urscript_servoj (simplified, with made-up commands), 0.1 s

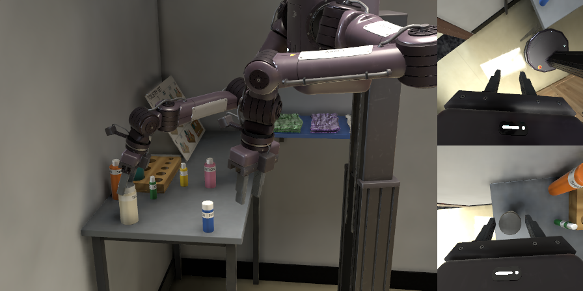R joints 33 -5 -36 61 -3 -77 52, 619 -3 116, 33 -8 -94, -23 -97 0, 65. L joints 103 104 -114 132 -74 -7 66, 306 360 233, 11 -13 -98, -76 -65 0, 41. Torso joints 869. Base. Camera 440 1358 688, -7 -94 -32, -100 8 -2
right: servoj([0.5779, -0.0826, -0.6342, 1.0639, -0.0567, -1.3475, 0.9052])
right: rq_move(103)
left: servoj([1.7938, 1.8225, -1.9935, 2.2990, -1.2875, -0.1151, 1.1567])
left: rq_move(160)
set_torso([0.869])
set_base([0.000, 0.000, 0.0000])

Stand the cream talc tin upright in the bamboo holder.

right: servoj([0.5812, -0.0922, -0.6522, 0.9834, -0.0422, -1.2734, 0.9088])
set_base([0.000, 0.000, -0.0001])
